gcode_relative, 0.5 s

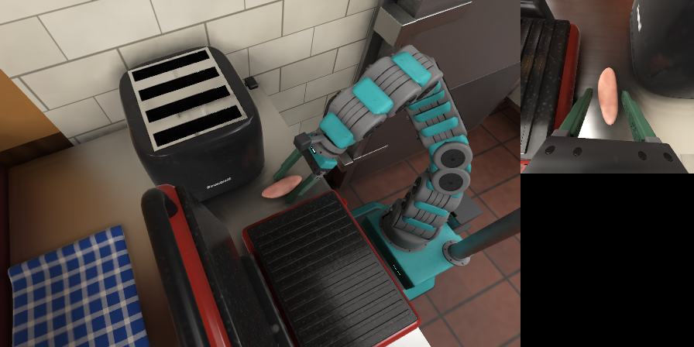R 496 -137 916, 59 -2 -81, -5 -100 0, 55. Camera 666 140 1528, -19 -47 -86, -91 41 -3

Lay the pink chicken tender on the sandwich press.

G91 G1 X-0.1 Y0.4 Z-0.1 A0.0 B0.0 C0.5 S46.0
